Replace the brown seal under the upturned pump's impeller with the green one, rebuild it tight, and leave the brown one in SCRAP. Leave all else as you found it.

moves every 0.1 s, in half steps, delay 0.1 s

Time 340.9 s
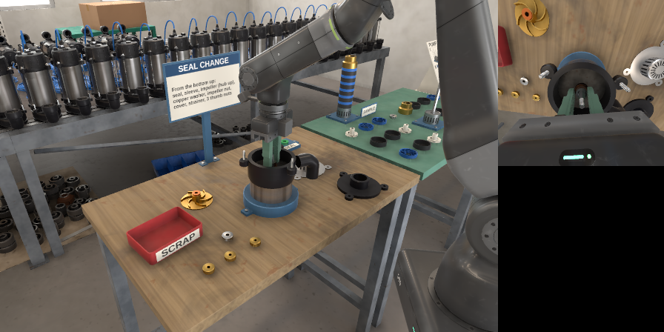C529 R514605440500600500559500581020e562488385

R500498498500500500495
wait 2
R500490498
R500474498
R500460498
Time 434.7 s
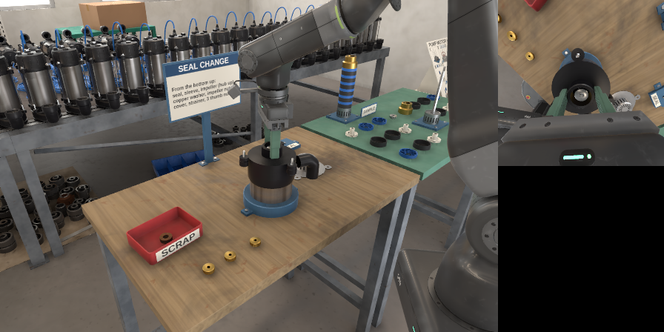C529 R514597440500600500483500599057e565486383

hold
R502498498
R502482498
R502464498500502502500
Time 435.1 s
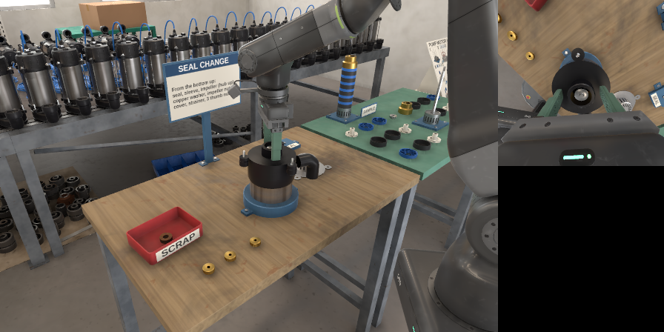C529 R514597440501600500483500599071e565486383

R512452504500510502500
R530452512500522500500
R555470533500536500500
R577492553500548500500
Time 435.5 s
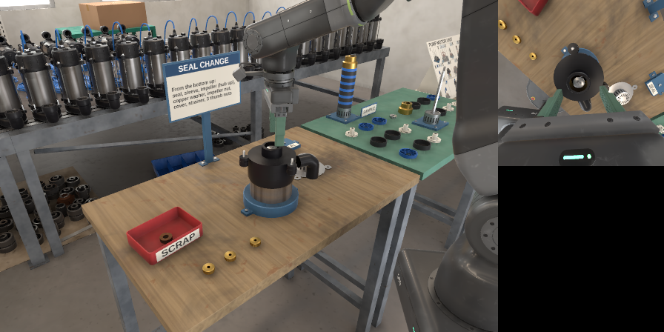C529 R518587442500600500495500600071e570484380

R585514573500556500500
R581530587500560500500
R568546597500562498500
R554556601500562498500
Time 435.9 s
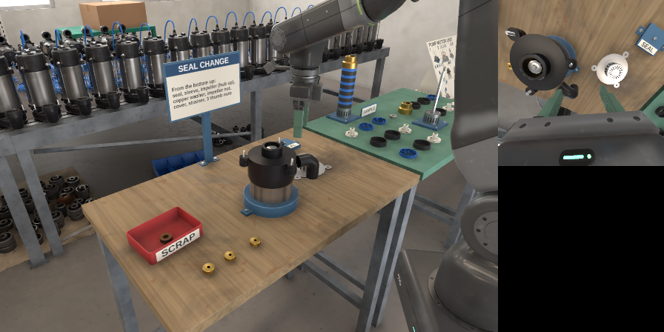C529 R535592459500600500536500593071e574485387

R540568599500562500500
R528576592502562500500
R519582570502556500500
R511580544502546500500
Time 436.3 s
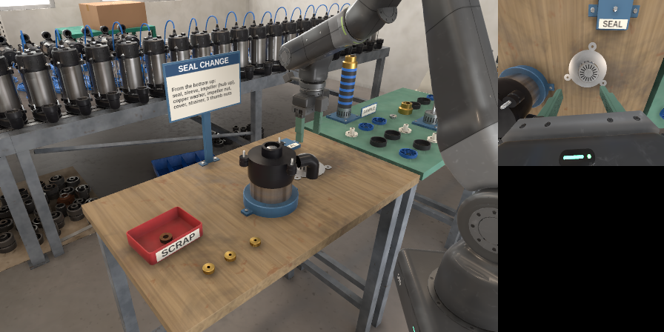C529 R543607480500600499574500567071e570494406

R506562520502530500500
R502542506502516500500
R500520500
R500506498
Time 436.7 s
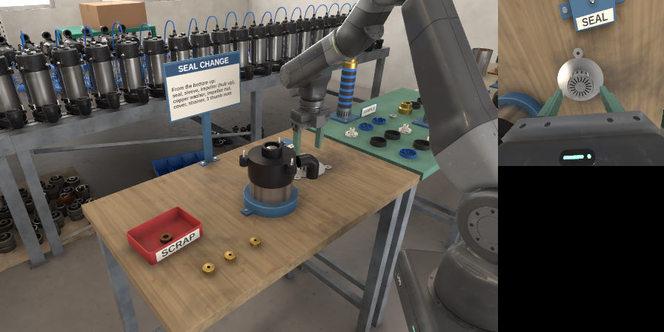C529 R544619484500600500586500551071e567501415

hold
hold
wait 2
R500514498
R500532498
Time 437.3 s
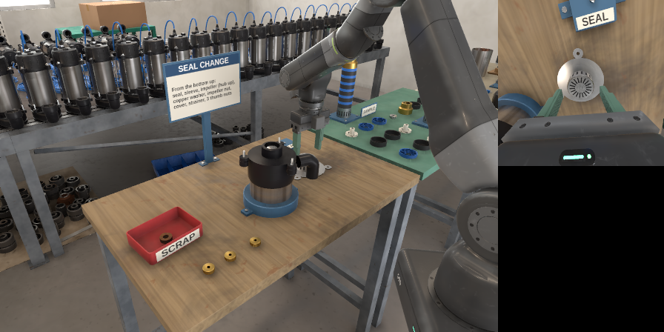C529 R544619484500600500586500552071e566502416

R500542498
R502542498
R502532498500500500500
R502522498
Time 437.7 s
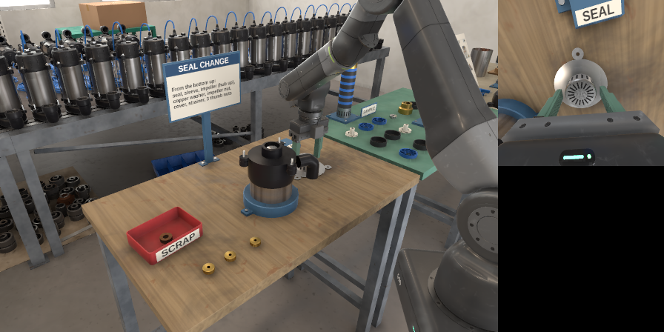C529 R544628484500600500586500552071e564505419

hold
hold
R500498498
hold
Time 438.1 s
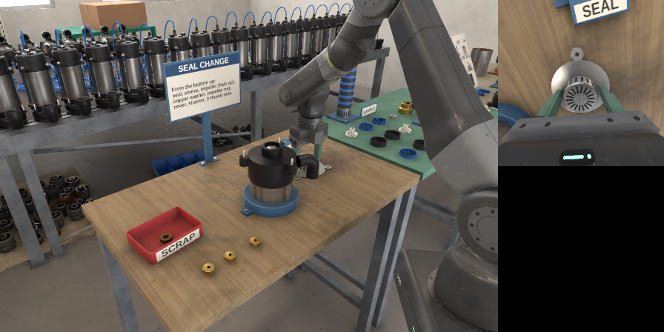C529 R544631484500600500586500552071e563507421

hold
hold
R502498498500500500494
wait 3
R500498500500500500494
hold
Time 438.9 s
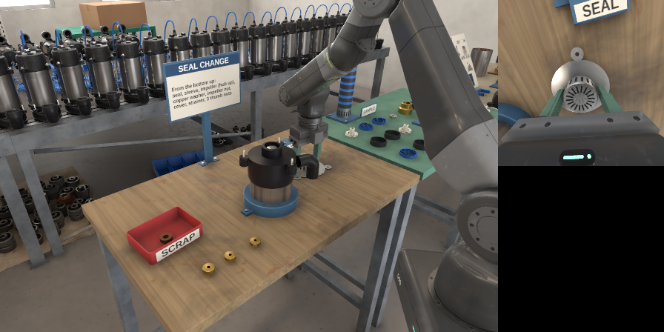C529 R544631484500600500586500552061e563507421

R500498498500500500494
hold
R502498498502500500494
hold
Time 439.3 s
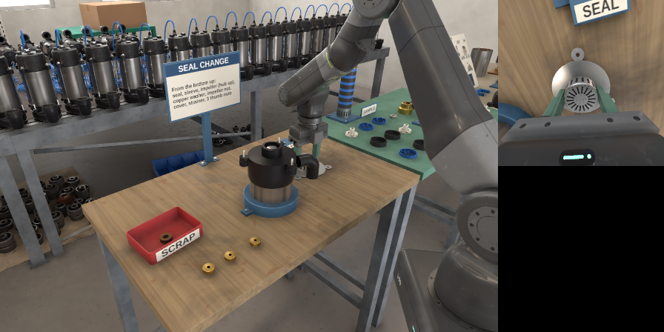C529 R544631484500600500586500552058e563507421

R502488498
R500470498500498500500
R500440498500490500500
R500412496500474500500
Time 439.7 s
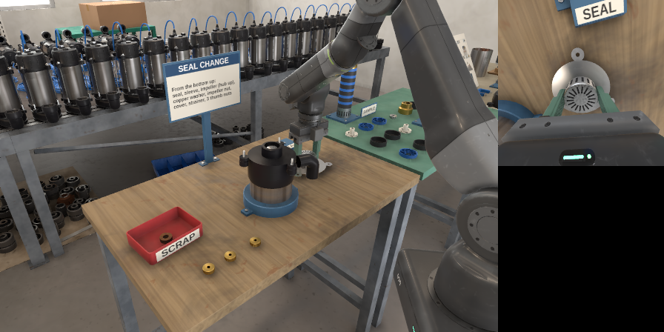C529 R544627484500600500585500553058e564505419

R496390492500462500500
R492378488500456500500
R488376480500452500500
R481380468500452500500
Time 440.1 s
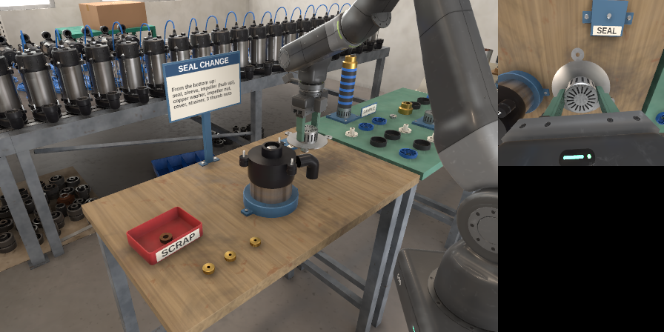C529 R543603482500600500567500575058e569496410

R467392449500452500500
R455408431500452500500
R443434413500452500500
R436460403498454500500
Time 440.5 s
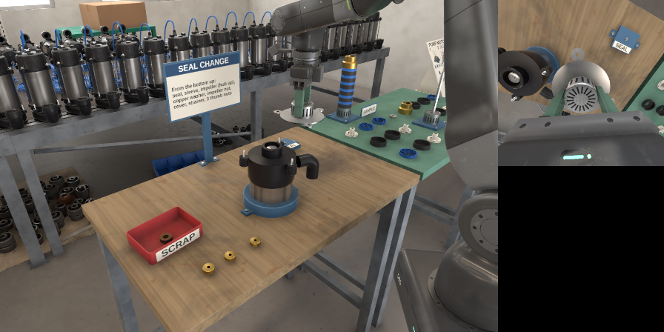C529 R535582470500600501536499593058e573488395

R432486397498454500500
R432504395500452500500
R440518405500456500500
R451530425500464502500
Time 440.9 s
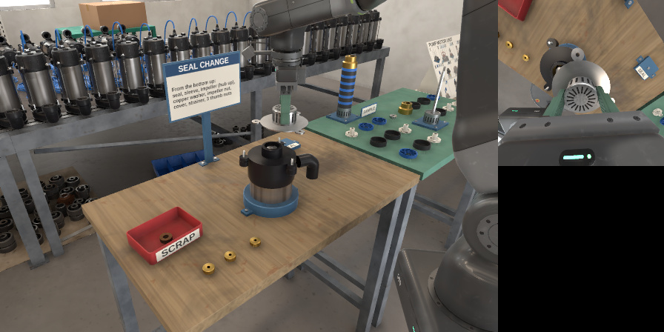C529 R520580449500600501501499600058e573484383

R467534449498474502500
R484532474498484500500
R496522490500492500500
hold
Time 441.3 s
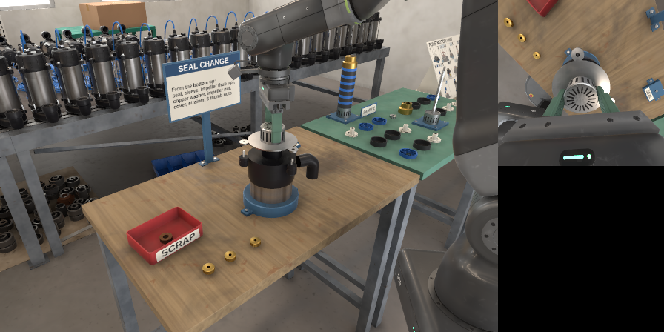C529 R514587440501600500484500599058e570484380

hold
hold
hold
R502500500
R502504500
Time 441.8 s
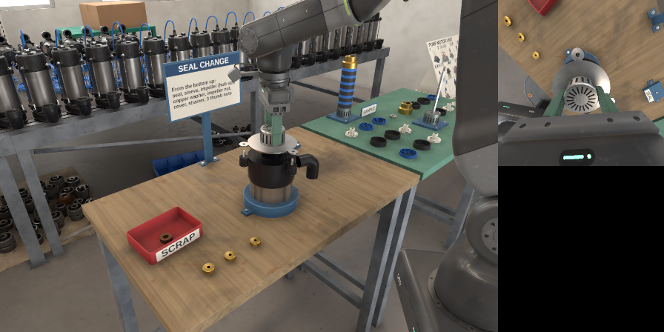C529 R514588440500600500483500599058e569484380

R502508498
R502510498
R500510498
R500508498
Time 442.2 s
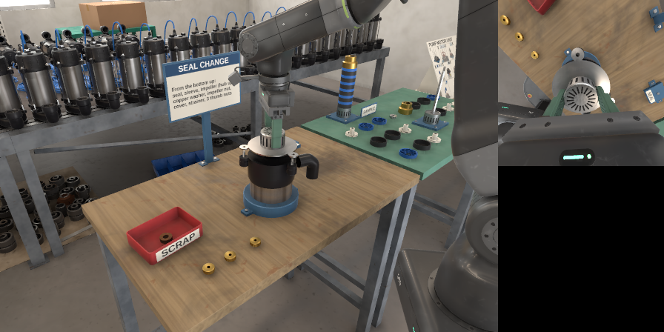C529 R514590440500600500483500599058e569485380

R502508498
R502508498
R502510498
R500510498
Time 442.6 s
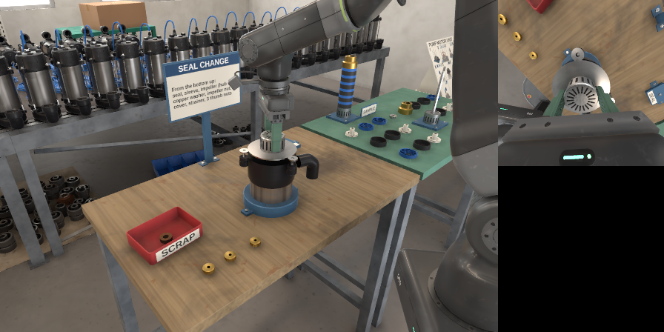C529 R514592440500600500483500599058e568485381

R502508498
R502508498
R502508498
R502506498
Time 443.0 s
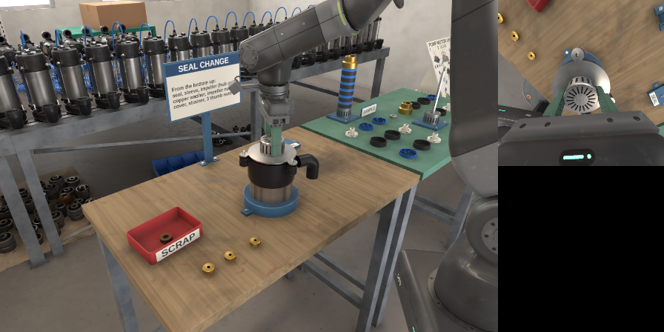C529 R514595440500600500483500599058e567486382

R502502498
hold
hold
R500500498500500500510
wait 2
R502500498
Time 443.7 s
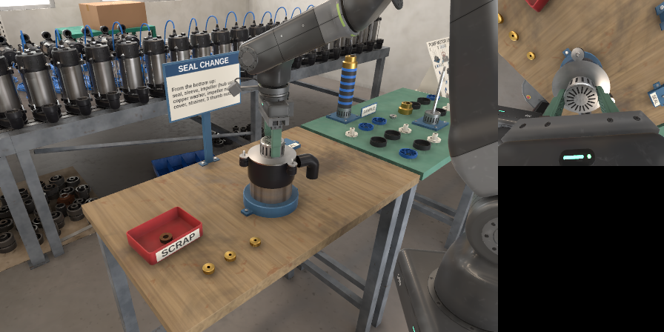C529 R514596440500600500483500599064e566486382

R502492498
R502474498
R500458498500502500500
R500444494500504500500
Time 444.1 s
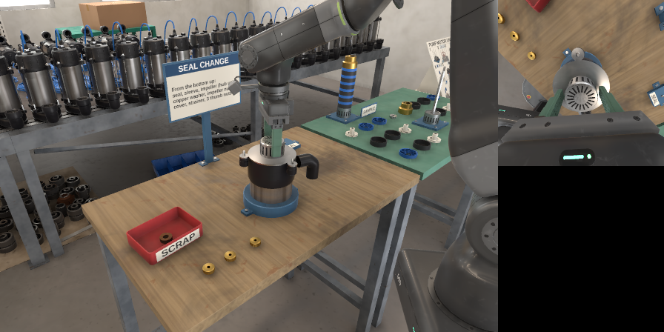C529 R514594440500600500483500599068e567485382

R496444480500506500500
R491454454500508500500
R483474428500512500500
R476498406500516500500
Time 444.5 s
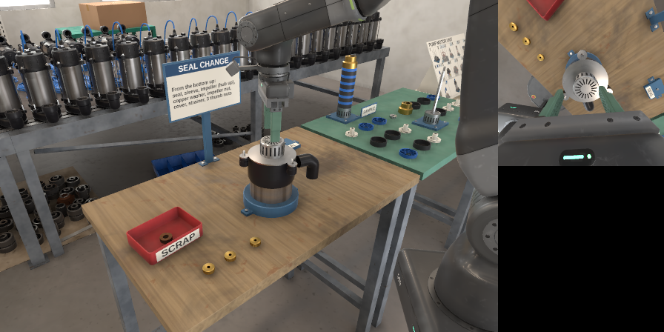C529 R513583435500600500488500599068e572483377

R474524396500520500500
R474548398500520500500
R476568408500520500500
R479584422498520502500
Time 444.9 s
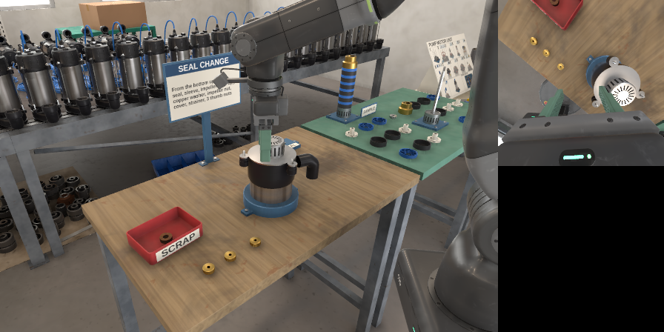C529 R508587414500600501501499600068e573481369

R485596438498520502500
R491606454500518500500
R493604468500518500500
R496592482500516502500
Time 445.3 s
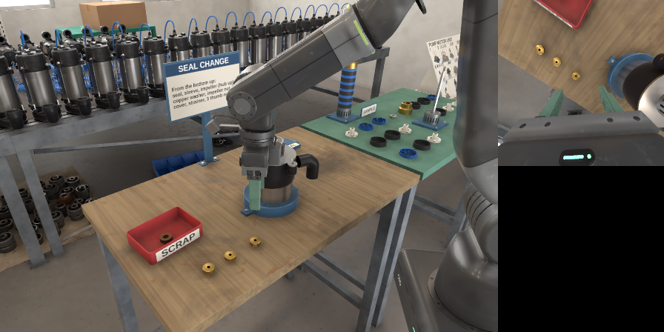C529 R504608401501600500516499599068e562485367

R500572492500512502500
R502548496
R502528498
R502512500
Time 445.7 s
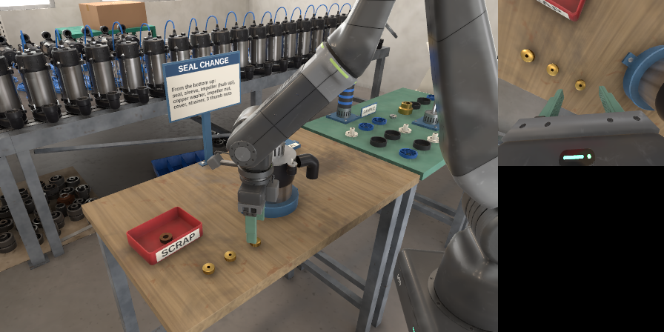C529 R503624398500600500525500597068e550491369

hold
hold
hold
R502516498500502500494
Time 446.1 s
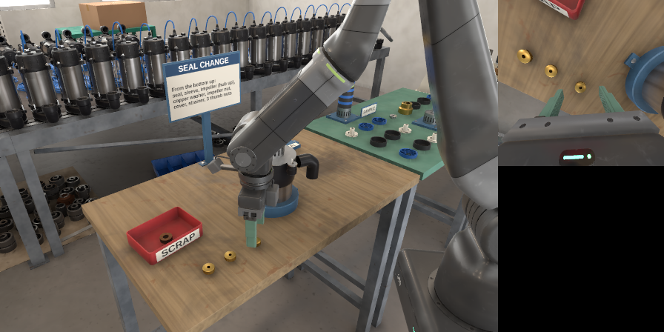C529 R503626398500600500524500597068e549491370

R502532498
R502534500
R500526500
R502512500500500500494
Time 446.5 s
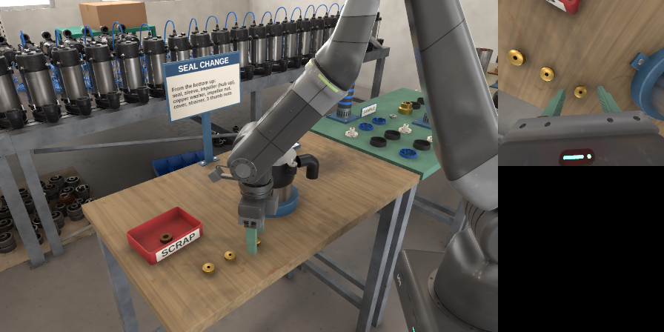C529 R503632398500600500525500597062e545494371

R502504498
R502498500500500500494
hold
R502498500500500500494
